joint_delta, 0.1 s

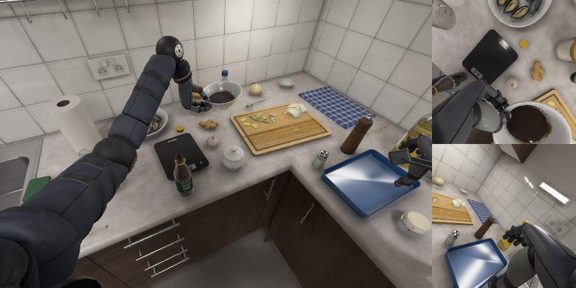R joints 41 61 -37 127 26 -79 59, 559 -300 261, 37 -6 -93, 91 -16 37, 80, tips 15 -1 124, 21 94 125, 4 95 125, -13 95 122, -27 96 107. L joints 60 22 -18 65 44 -106 142, 702 251 231, 54 -63 -56, 36 -43 83, 0, tips 16 -39 123, 21 -55 125, 4 -52 125, -13 -47 122, -28 -49 109. Torso joints 832. Base. Head 18 45. Camera 129 24 636, 67 22 -71, 32 -95 0

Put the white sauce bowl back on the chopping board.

R501498499502498496500499t500500500i500500500r500501500l500500500 L495504504507503501500500t501465480i498525486m501517489l500500500 B500500460
